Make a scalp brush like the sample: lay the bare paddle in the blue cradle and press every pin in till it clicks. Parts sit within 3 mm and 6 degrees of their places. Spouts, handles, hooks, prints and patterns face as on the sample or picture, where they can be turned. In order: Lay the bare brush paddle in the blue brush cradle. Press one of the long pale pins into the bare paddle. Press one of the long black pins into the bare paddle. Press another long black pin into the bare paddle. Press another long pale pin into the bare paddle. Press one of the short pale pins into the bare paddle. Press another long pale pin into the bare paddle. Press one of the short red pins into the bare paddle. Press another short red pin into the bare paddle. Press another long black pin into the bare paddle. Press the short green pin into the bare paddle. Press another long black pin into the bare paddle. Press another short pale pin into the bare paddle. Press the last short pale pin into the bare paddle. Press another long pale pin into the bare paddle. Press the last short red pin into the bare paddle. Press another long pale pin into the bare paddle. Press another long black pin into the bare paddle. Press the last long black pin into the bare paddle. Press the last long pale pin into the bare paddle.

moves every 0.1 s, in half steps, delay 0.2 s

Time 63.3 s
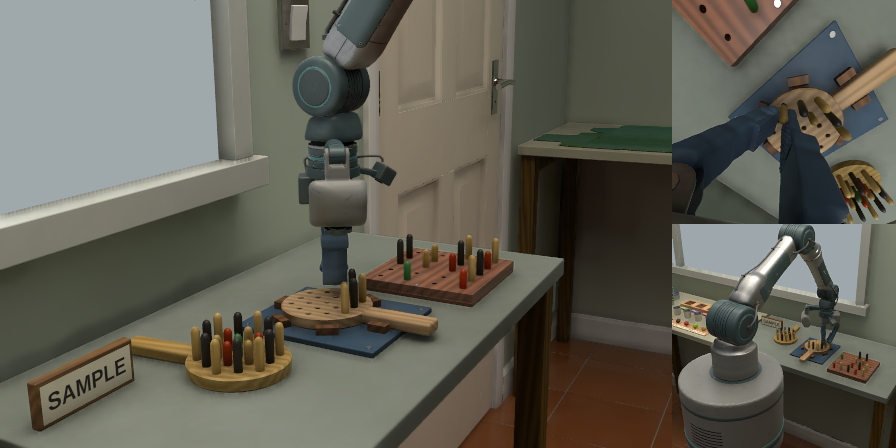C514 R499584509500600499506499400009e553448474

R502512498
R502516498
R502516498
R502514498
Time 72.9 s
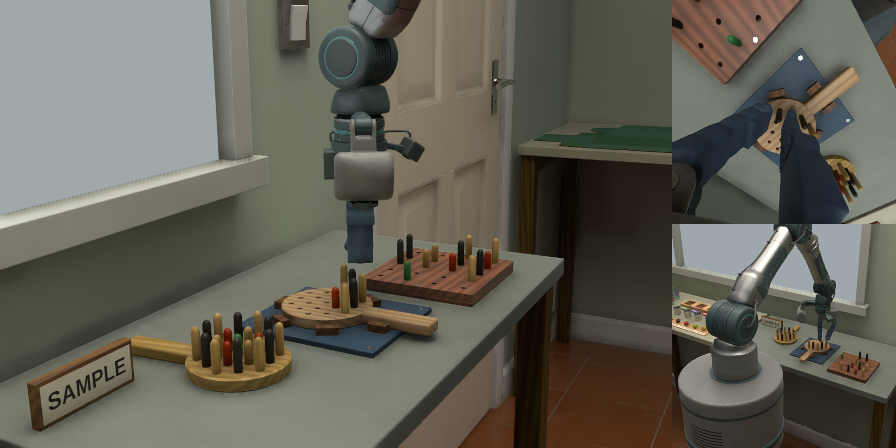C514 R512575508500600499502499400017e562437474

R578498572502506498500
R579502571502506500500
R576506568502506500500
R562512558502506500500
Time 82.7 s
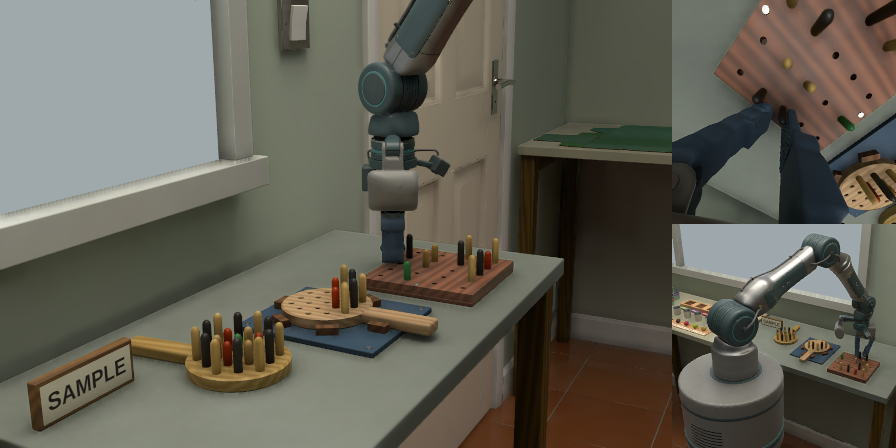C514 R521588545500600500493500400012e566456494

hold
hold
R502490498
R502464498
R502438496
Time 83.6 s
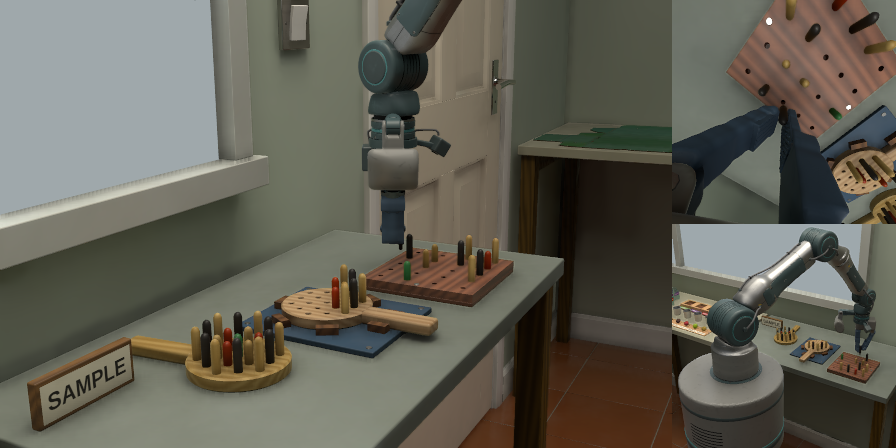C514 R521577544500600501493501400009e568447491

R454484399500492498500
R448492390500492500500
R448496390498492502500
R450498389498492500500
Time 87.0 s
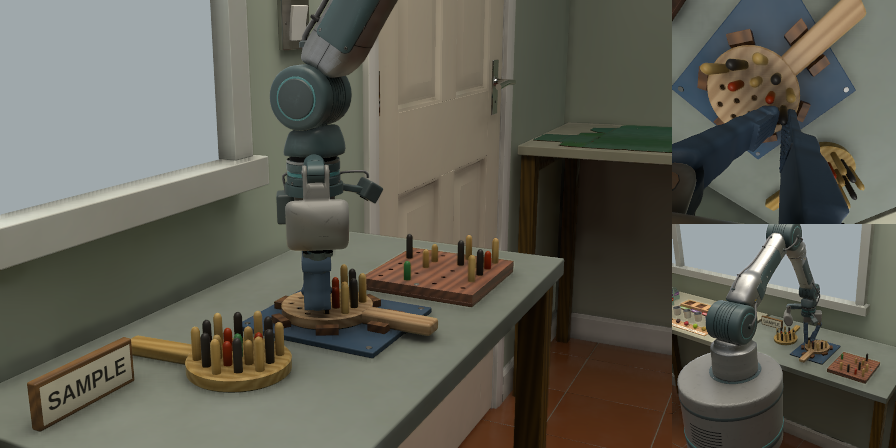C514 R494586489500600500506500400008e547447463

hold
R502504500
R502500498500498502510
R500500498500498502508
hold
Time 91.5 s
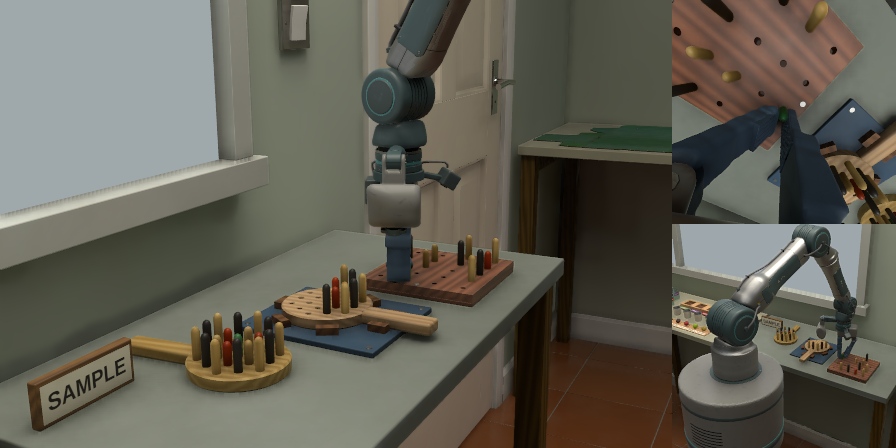C514 R522589526500600500486500401009e563448486

R497424496
R497420490
R478436475500496500500
R453458450498490500500
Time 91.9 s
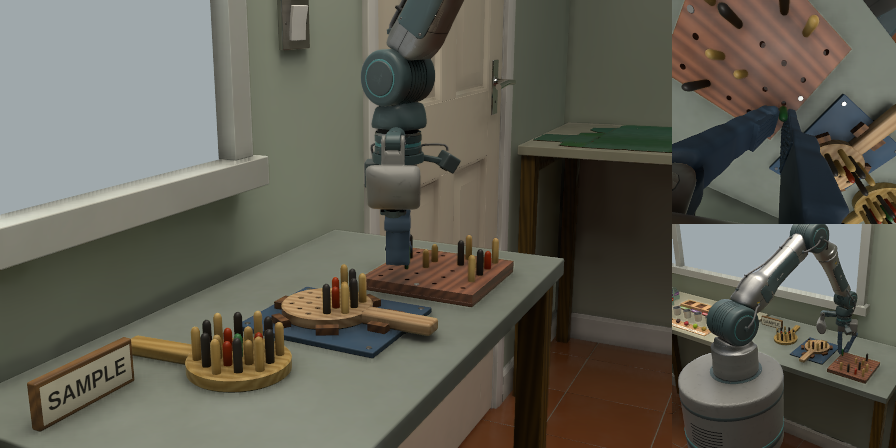C514 R522579525500600500486500401009e566440483

R428478429498484500500
R417490416498482500500
R415494416498482500500
R420498417498484500500
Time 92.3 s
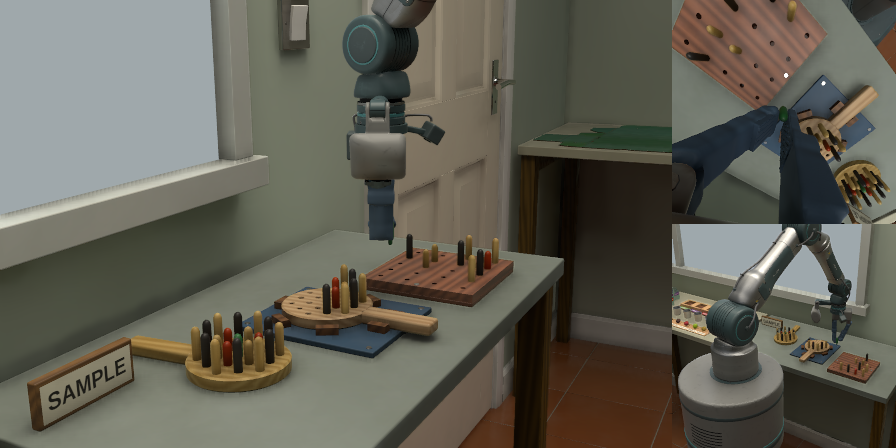C514 R511572516500600499494499400009e561438474

R433502431498486502500
R453510449500490502500
R475524473500494502500
R491542489
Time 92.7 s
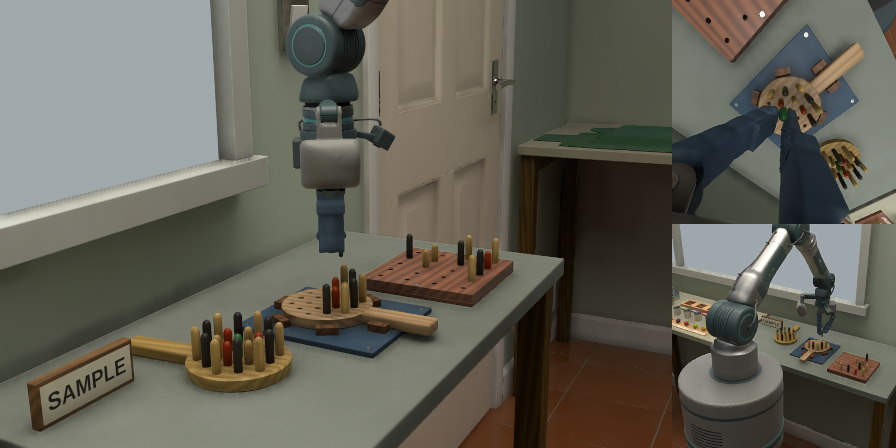C514 R496572501500600499504499400009e554441467

R500552498
R504550500
R504534500
R504516498500500500500
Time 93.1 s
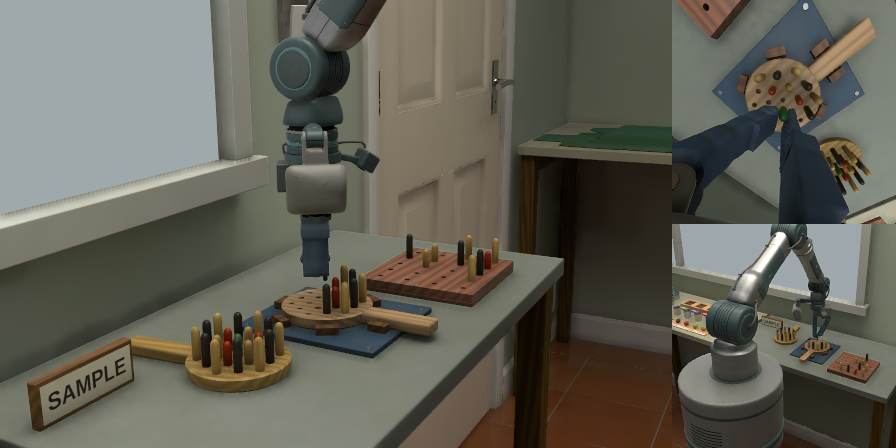C514 R494582499500600498506498400009e550447468

hold
hold
R502500500
R502506500
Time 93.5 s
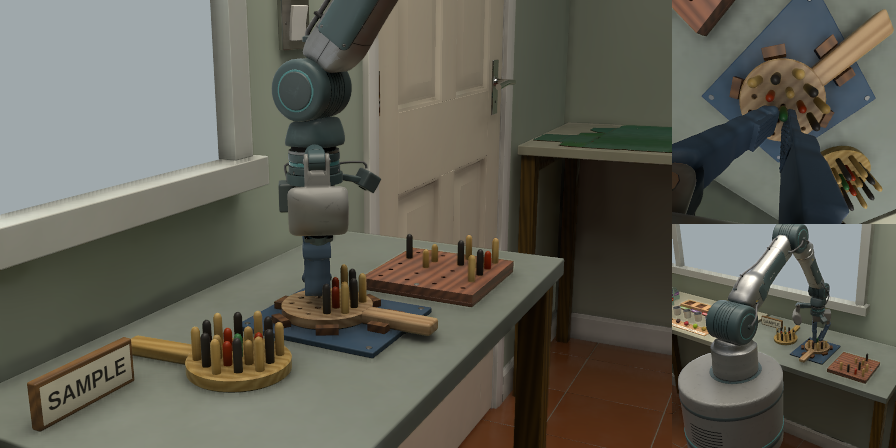C514 R494584499500600498506498400009e549449468

R502508500
R502510498
R502510498
R502512498
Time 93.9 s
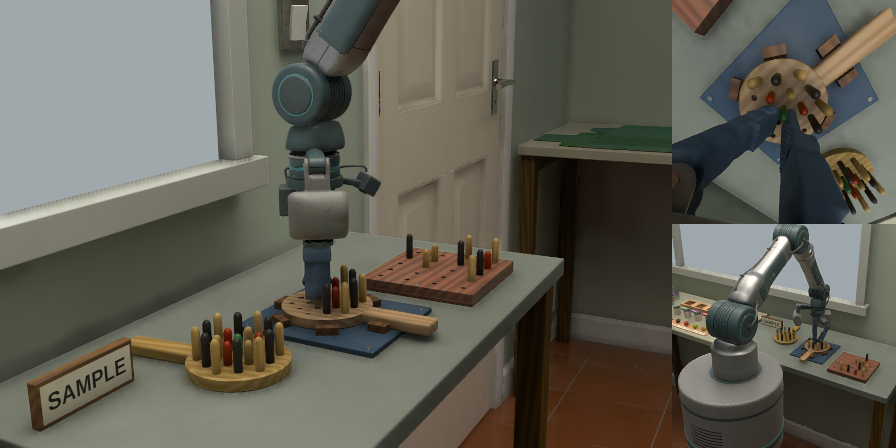C514 R494586499500600498506498400009e549450469

R502516498
R502516500
R502516498
hold
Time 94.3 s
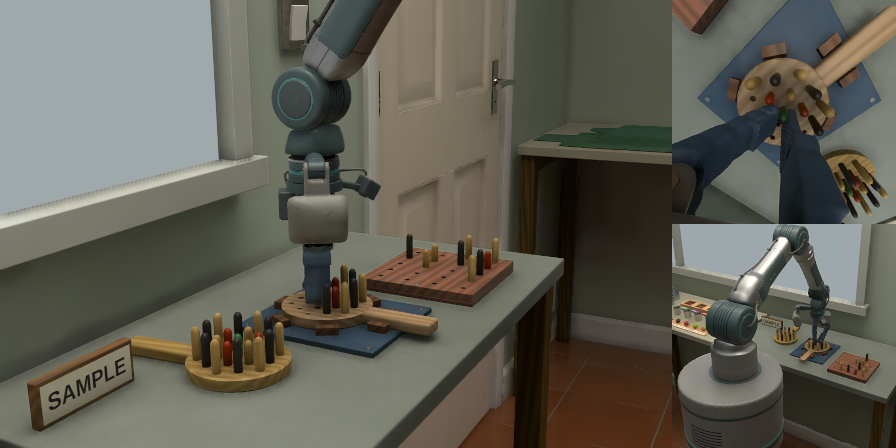C514 R494588499500600498506498400009e548451469

hold
R502504498
R500500498500500500510
R500498498500500500508
hold
R502498498
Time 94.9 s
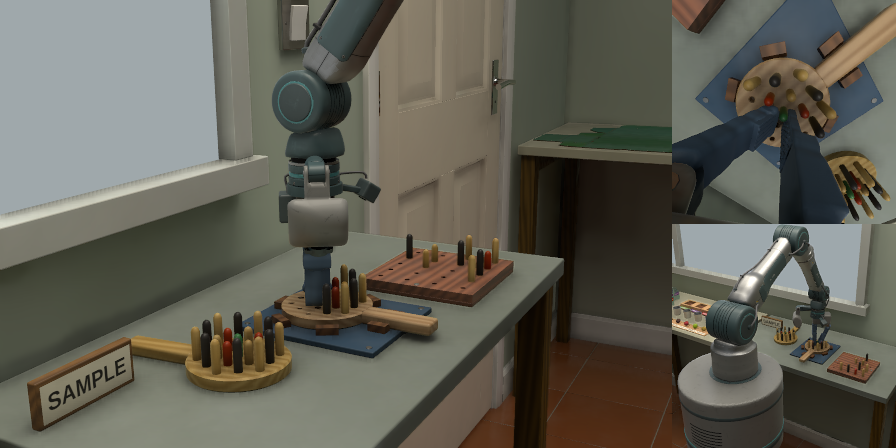C514 R494588499500600498506498400017e548451469

R502494498
R502476496
R502452496
R504438500
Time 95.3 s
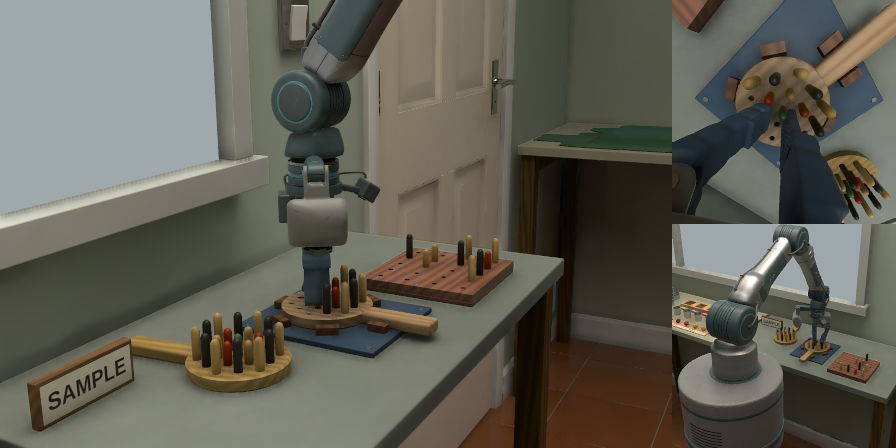C514 R494587498500600498506498400017e549450469

R509440511
R524460538500504500500
R540478569500508500500
R553494589500510500500
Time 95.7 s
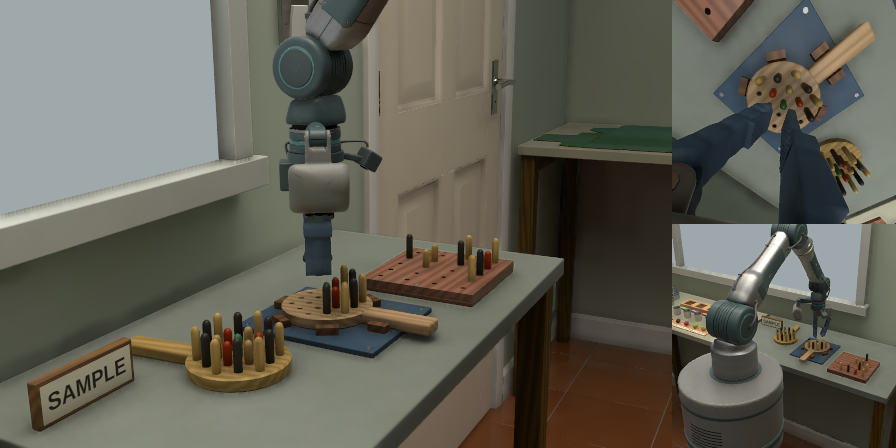C514 R496576503500600499504499400017e553443468

R556496596500510500500
R558498595502510500500
R558498596502510500500
R557498595502510500500
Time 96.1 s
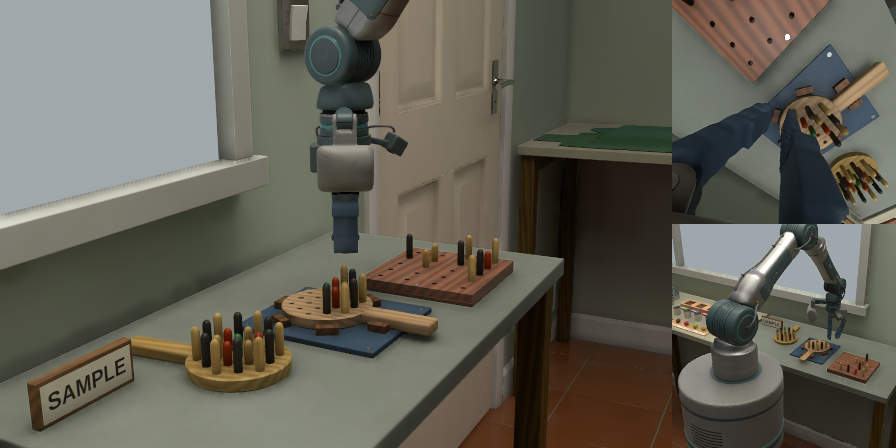C514 R508575522500600499497499400017e559443479

R559498596502512500500
R559500595502512500500
R557504592502510498500
R545512576502508498500
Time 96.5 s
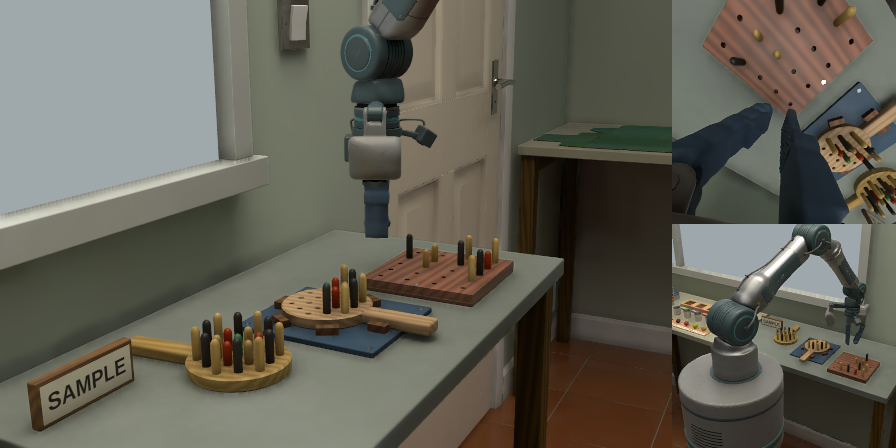C514 R518575539499600499490499400017e567446489

R532516555504506500500
R518512528
hold
R502496498
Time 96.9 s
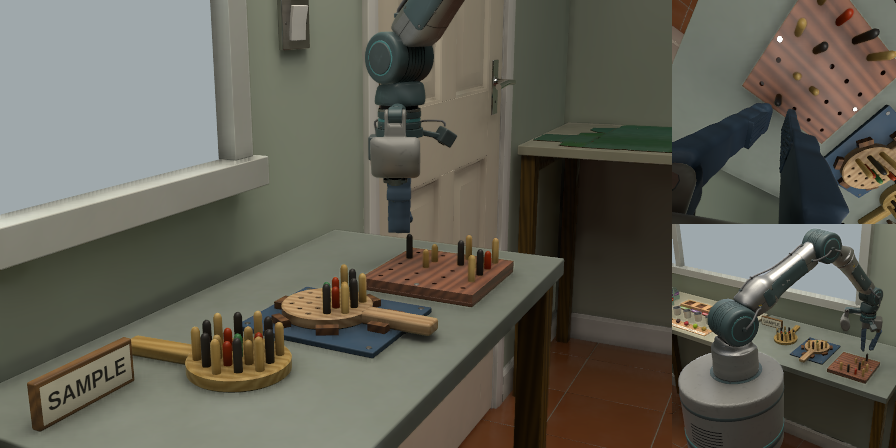C514 R525579552500600500486500401017e570451496

hold
hold
R502514498
R502532498
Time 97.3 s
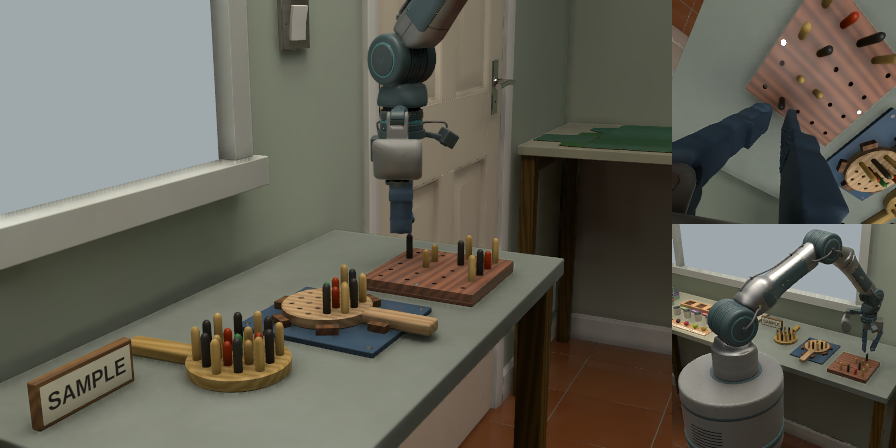C514 R525579552500600500486500401017e570451496

R502544498
R500540498500500500500
R502526500
R504512499
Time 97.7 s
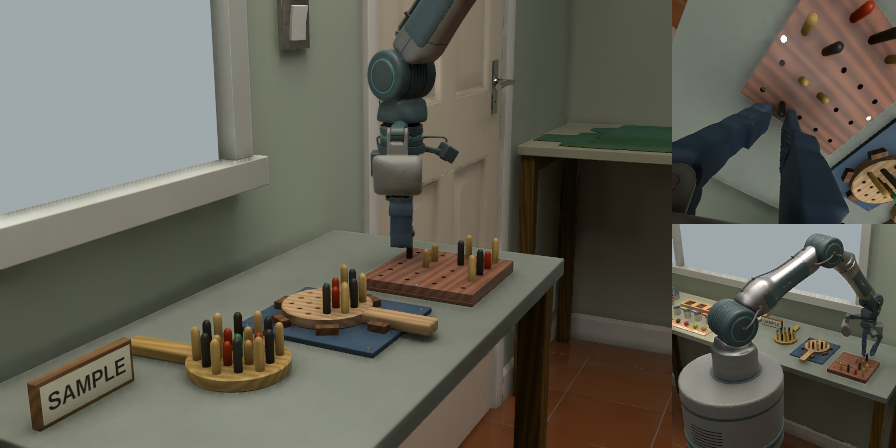C514 R525586552500600500486500401017e569456497

hold
R502498498
hold
R500496498500500500484
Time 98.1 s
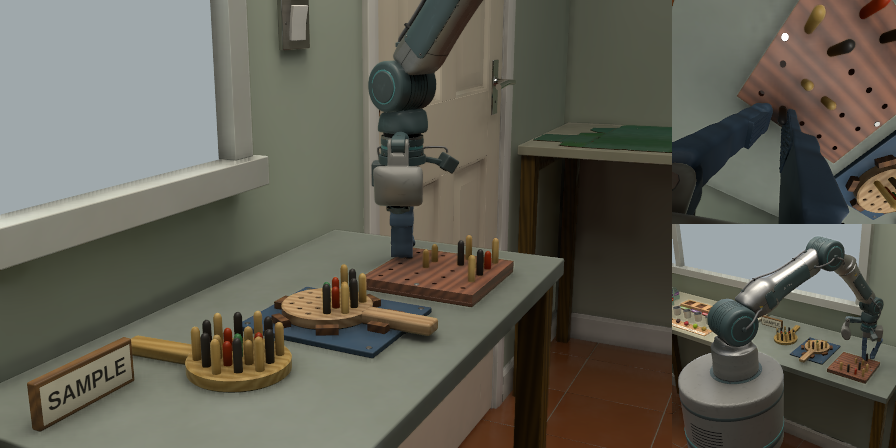C514 R525588552500600500486500401017e568458498

hold
hold
hold
R502480498
R502452498
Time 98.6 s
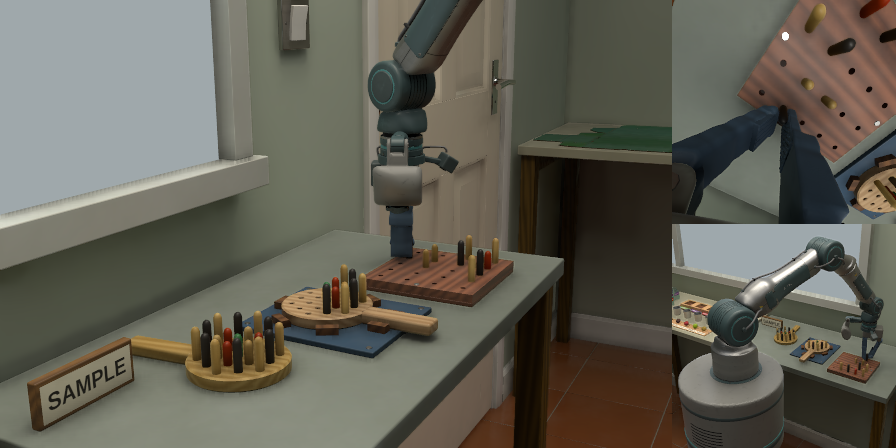C514 R525588552500600500486500401009e568458498

R499428496
R499424490
R485438476500498500500
R467458452500494500500
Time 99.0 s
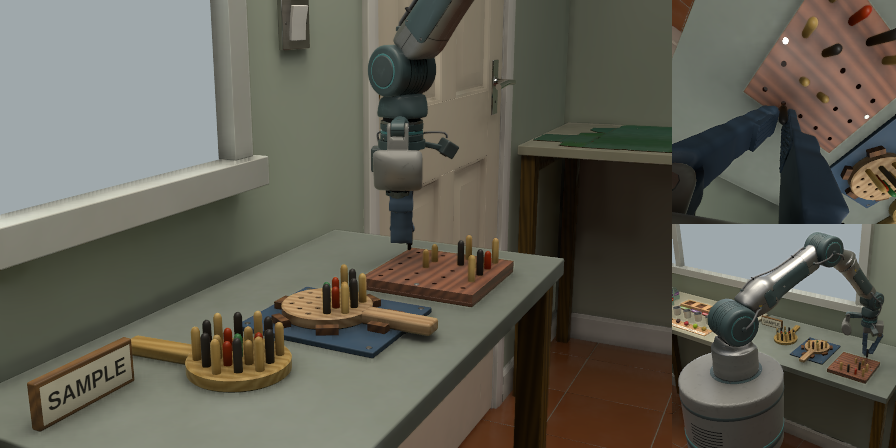C514 R525579552500600500486500401009e570450495

R452478430500490500500
R444488418500490500500
R441496413498490500500
R441496413498488500500
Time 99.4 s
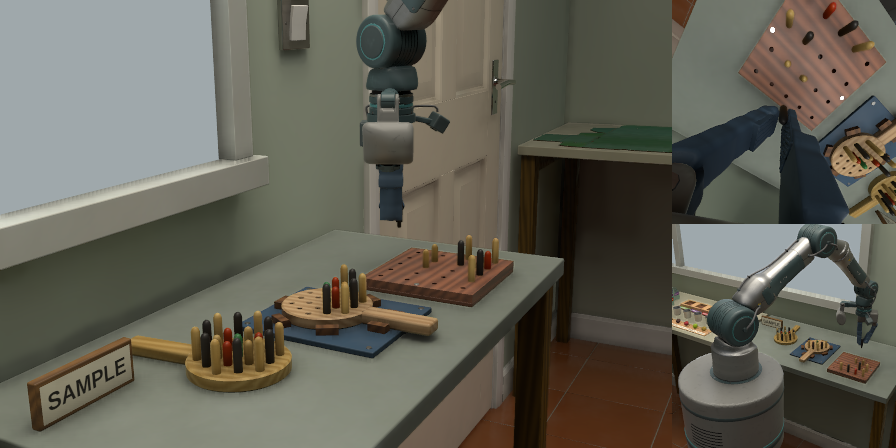C514 R516572540500600500491500400009e567445488

R442498412498488500500
R440496412500488500500
R442498415500490500500
R444498418500490500500
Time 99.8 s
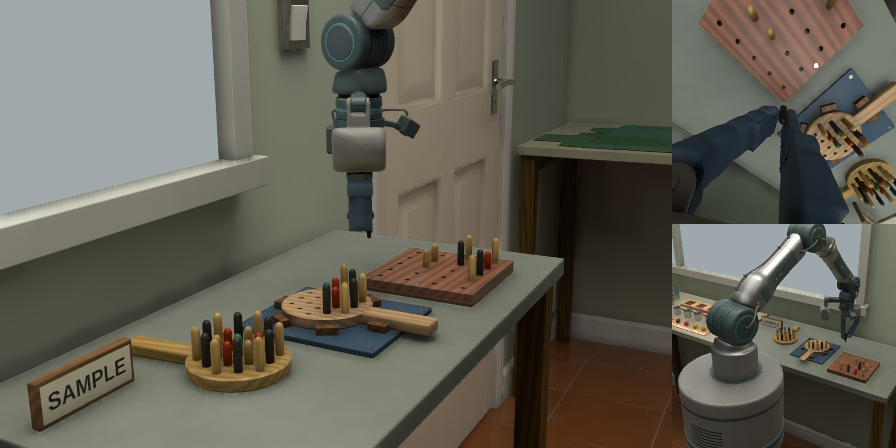C514 R506571525500600500498500400009e560443479

R455502433498492502500
R469508453498494502500
R485524473498496502500
R495540488
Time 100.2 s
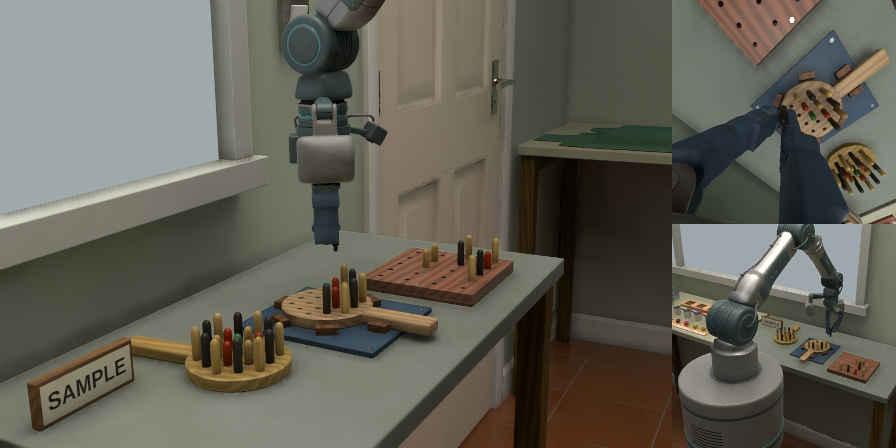C514 R495572511500600500505500400009e554444472

R500548496
R502544500
R504530500
hold
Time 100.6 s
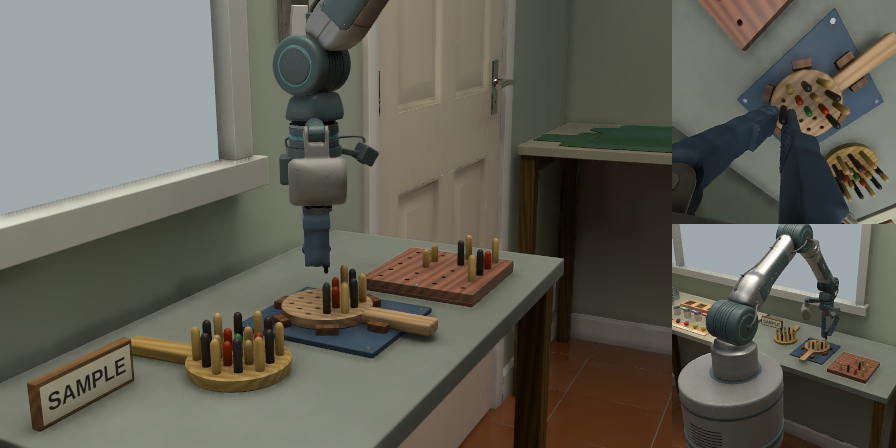C514 R494580509500600499506499400009e551450473

hold
R500496498
hold
hold
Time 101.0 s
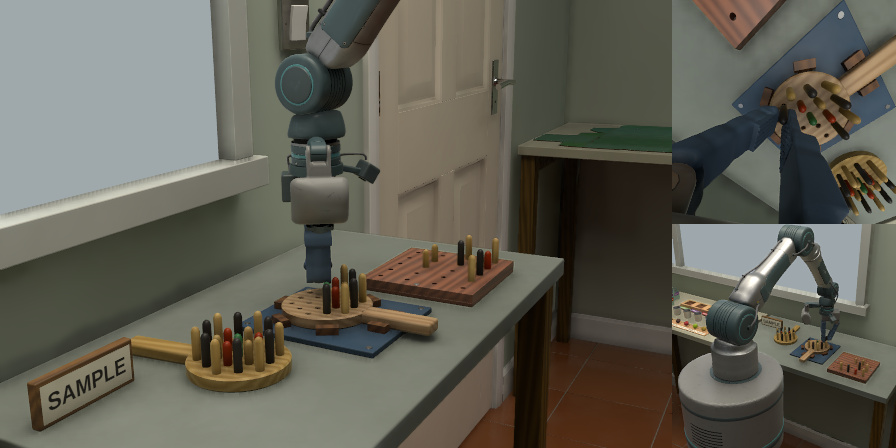C514 R494583509500600499506499400009e551451473

R502502498
R502506498
R502510498
R500510498
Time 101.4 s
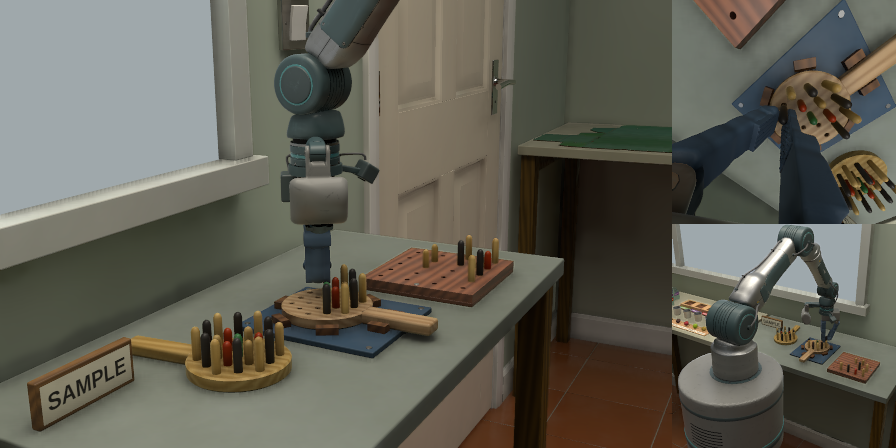C514 R494584509500600499506499400009e551451473

R502510498
R502514498
R502518498
R502518498
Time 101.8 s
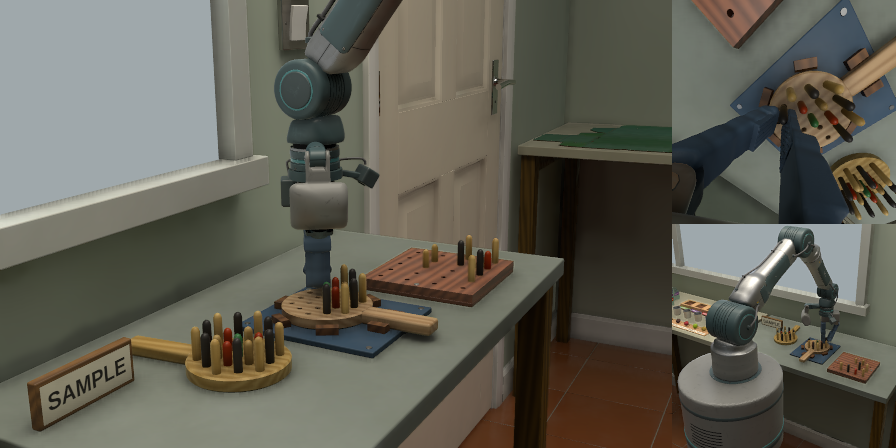C514 R494585509500600499506499400009e550453474

R502516498
hold
hold
R500504498500500500500
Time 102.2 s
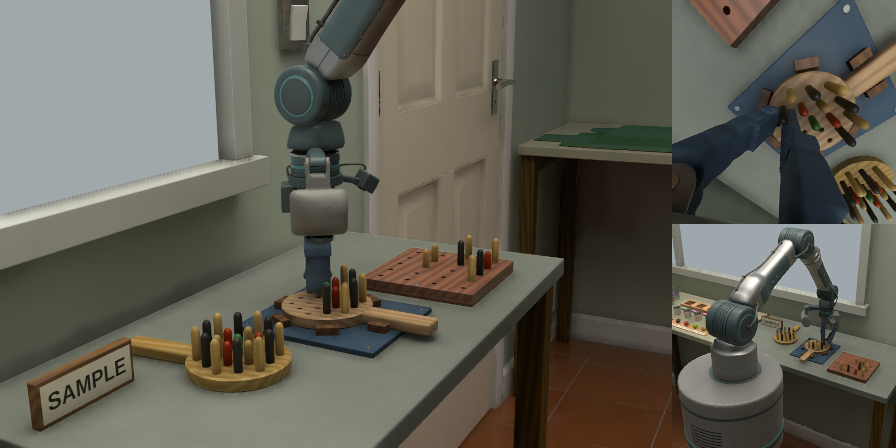C514 R494587509500600499506499400009e550454474

R500500498500500500510
R500498496500500500508
hold
R502496498
R502492498
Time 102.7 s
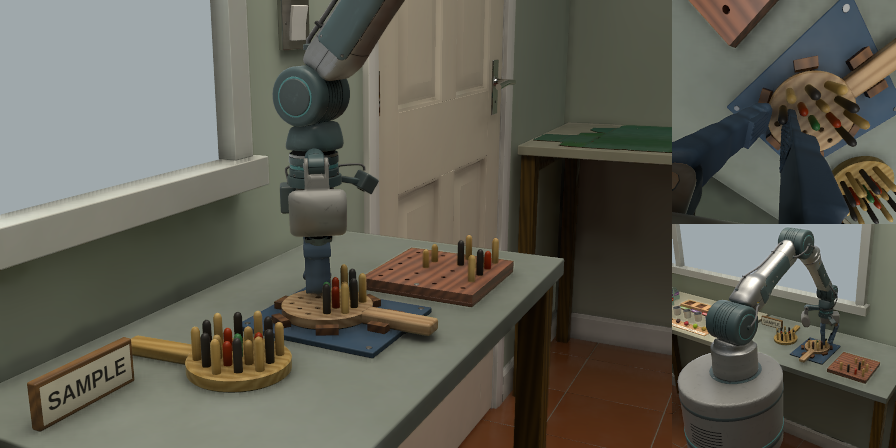C514 R494587508501600499506499400019e549454473

R502476498
R500456496
R504442498
R512444505
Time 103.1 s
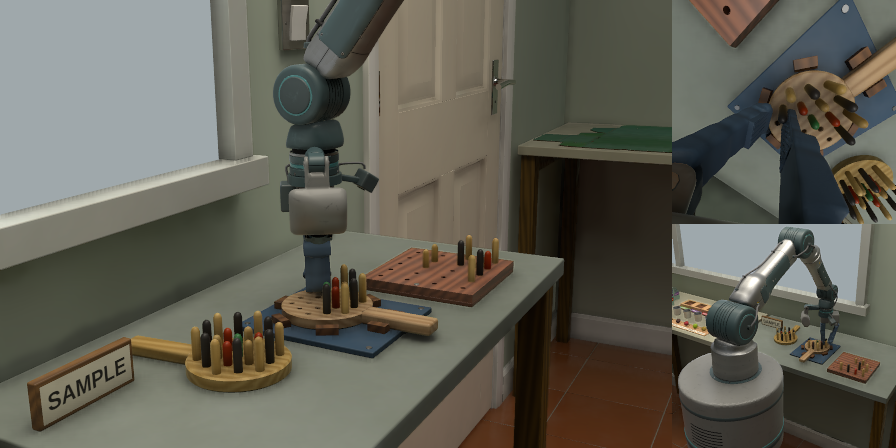C514 R494584509500600500506500400017e551451473

R534462526500502500500
R557480548500506500500
R576494563500508500500
R581496568500508500500
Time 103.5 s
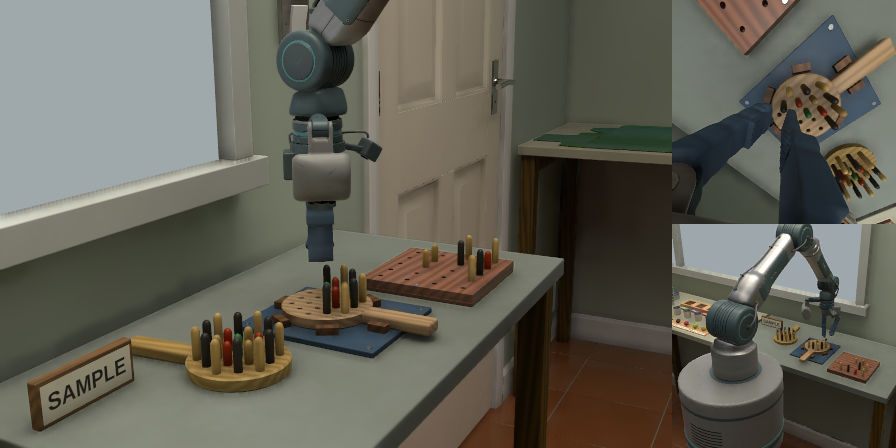C514 R498576511500600500505500400017e556444474

R584498569500508500500
R583498568502510500500
R582500568502510500500
R579506563502508498500
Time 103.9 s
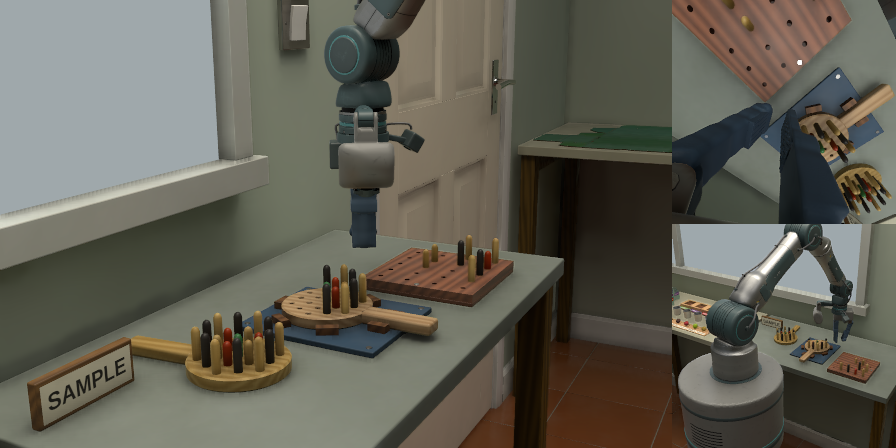C514 R514575525499600499499499400017e564441483

R566512554500506498500
R548516538
R525512521502502500500
R510502505502502500500
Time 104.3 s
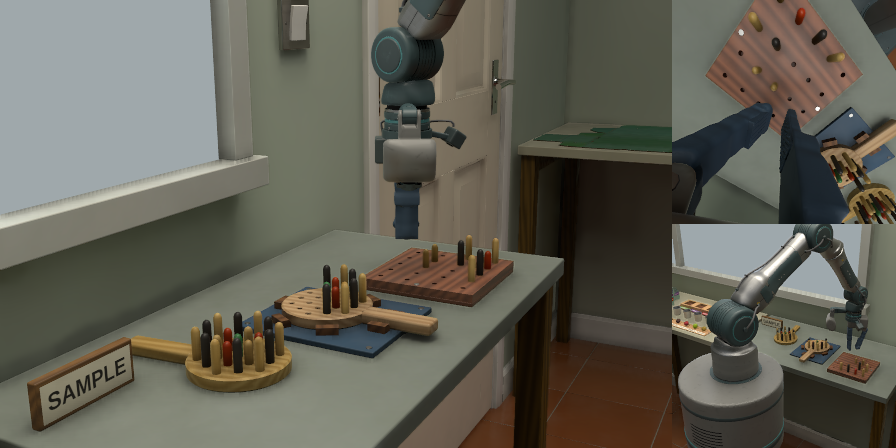C514 R529578538500600499494499400017e571443490

hold
hold
R500498498
R500508498
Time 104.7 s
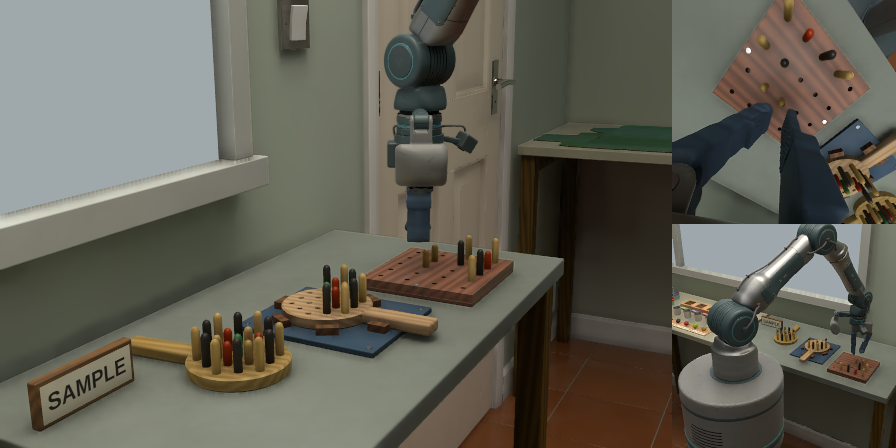C514 R530578539500600500493500400017e571443491

R500526498
R502542498
R502548498
R502538498
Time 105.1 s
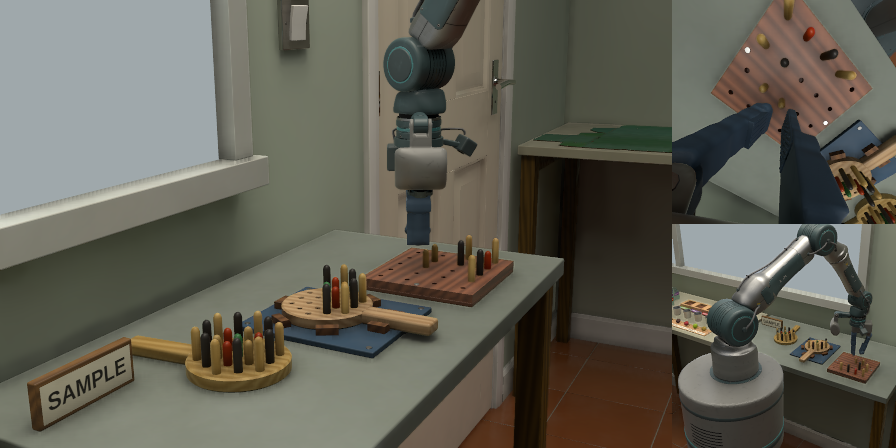C514 R530582539500600500493500400017e570446492

R502520500
R502504502
hold
hold
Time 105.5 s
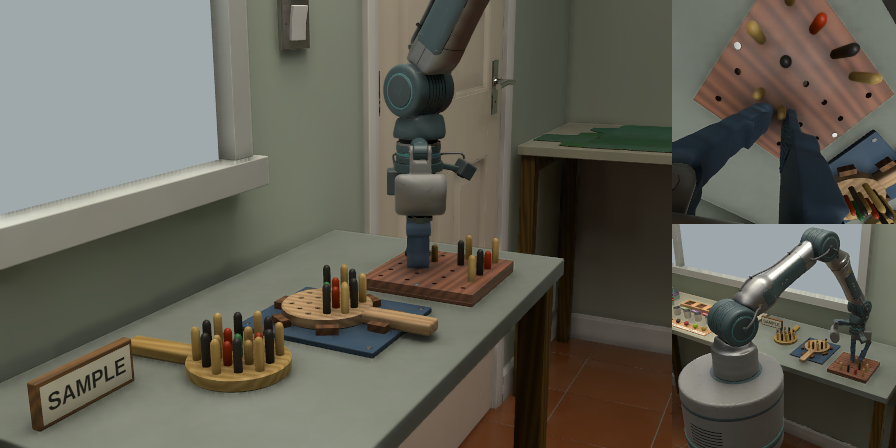C514 R530589540500600500493500400017e569450494

R500498498500500500483
hold
hold
hold
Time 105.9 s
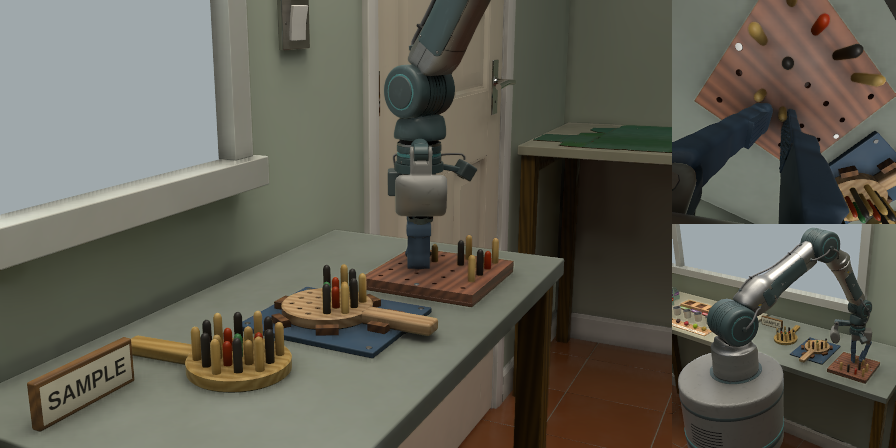C514 R530589540500600500493500400016e569450494

R502490498
R502464498
R500434496
R497420492
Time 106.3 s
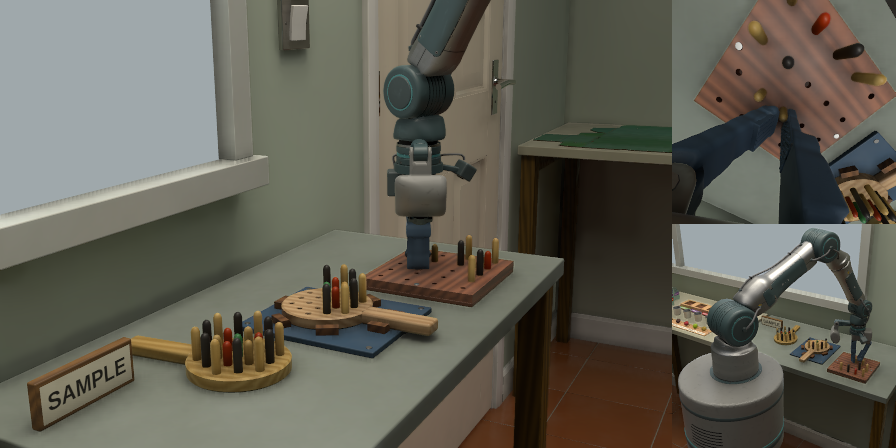C514 R530587540500600500493500400009e569449493

R491426485500498500500
R471446462500496500500
R450466437500494500500
R433484416500494498500
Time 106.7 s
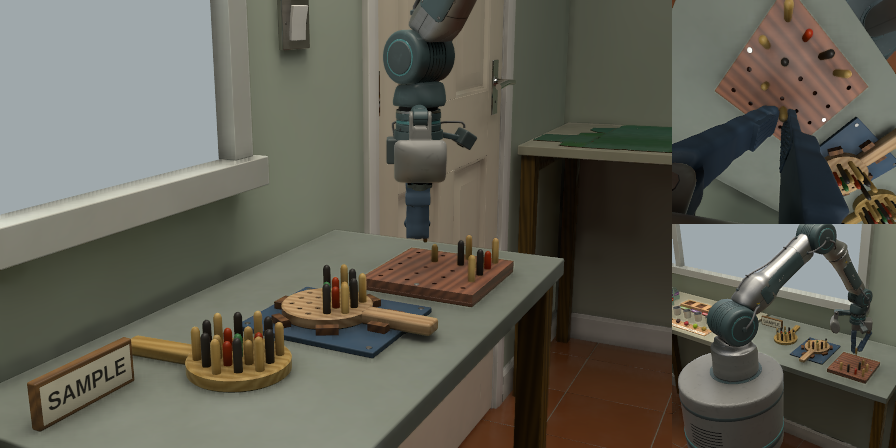C514 R529574538500600500494500400009e571439488

R426494411498494500500
R425498408498494500500
R426498410498492502500
R427496407498492502500
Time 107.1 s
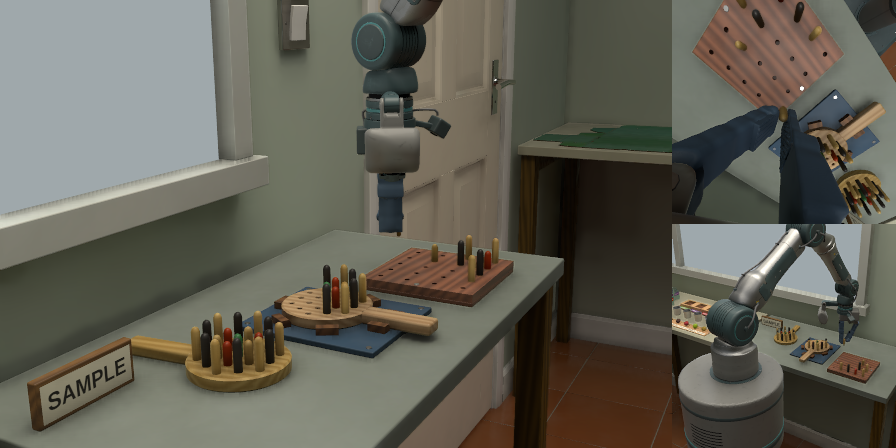C514 R515572522500600500498500400009e564438478

R426498408498492502500
R429498413498494500500
R434500420498494500500
R450504440
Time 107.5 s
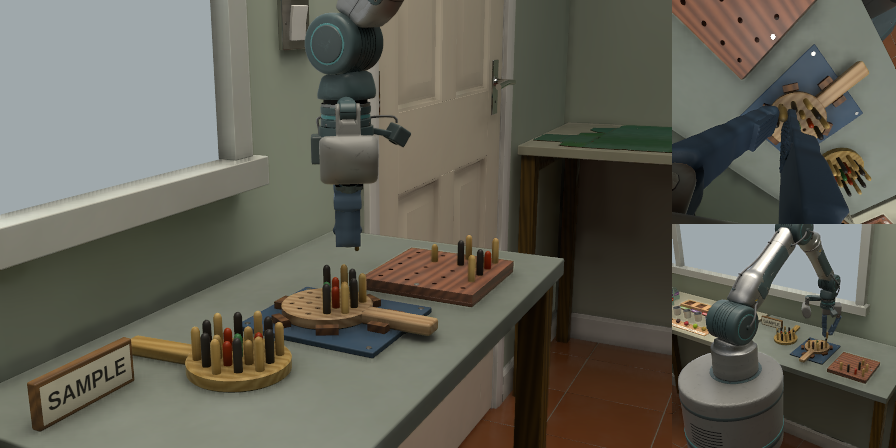C514 R500572505500600499503499400009e556439468

R470516461500496502500
R489534481
R498550494
R502552500
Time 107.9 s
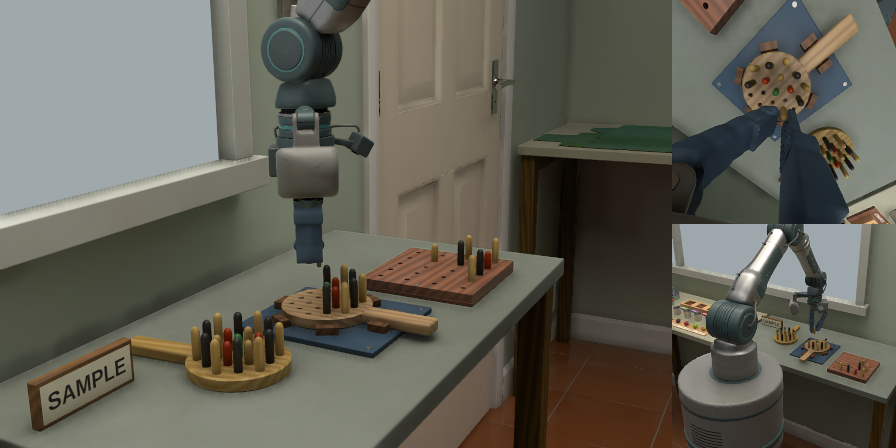C514 R491574494501600499506499400009e551443464

R504544500
R504522500
R504506498
hold
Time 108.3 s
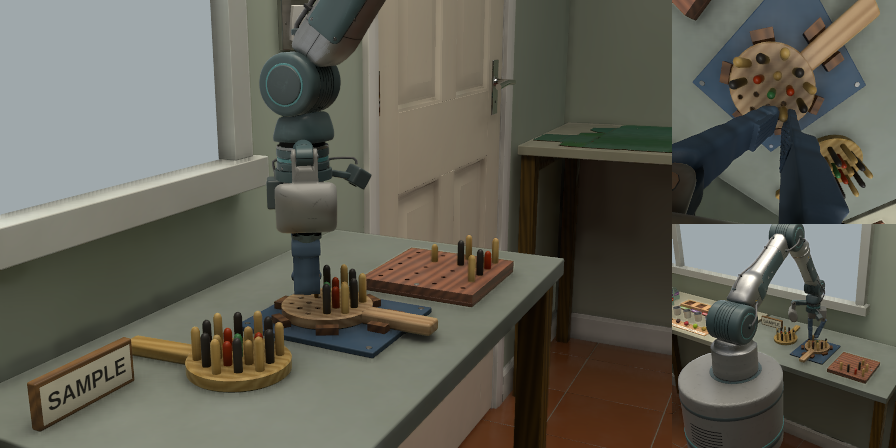C514 R491584494500600498506498400009e548449465

hold
hold
R500502500
R502506500
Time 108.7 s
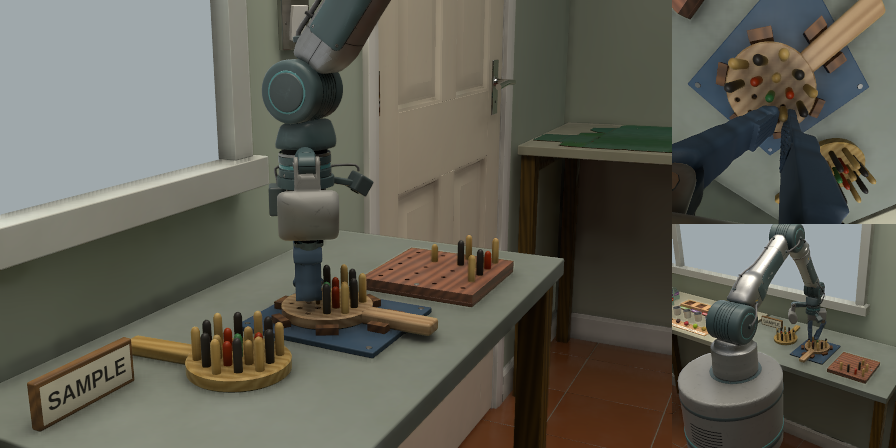C514 R491584494500600499506499400009e548448465

R502510500
R502508498
R502510498
R502512498
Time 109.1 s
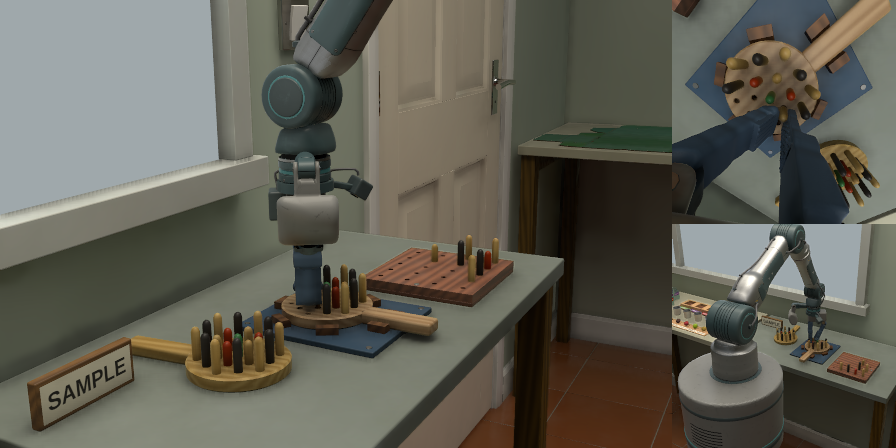C514 R491586494500600499506499400009e547450466

R502516498
R502516498
R502516498
hold
